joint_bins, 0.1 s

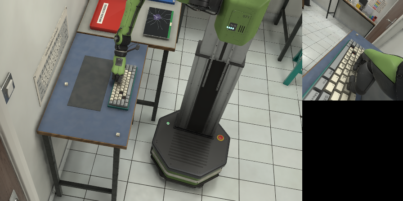R joints -56 54 81 14 49, 139 -478 24, 0 0 -100, 99 12 0, 8, tips 17 30 105, 18 63 106, 6 43 74, -10 40 66. Torso joints 866. Base. Camera 1375 -138 1517, -61 -8 -79, -26 96 10

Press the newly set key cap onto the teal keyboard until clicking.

122 137 133 127 139 39 128 123 129 127 133 128 128 128 128 128 128 128 128 128 128 128
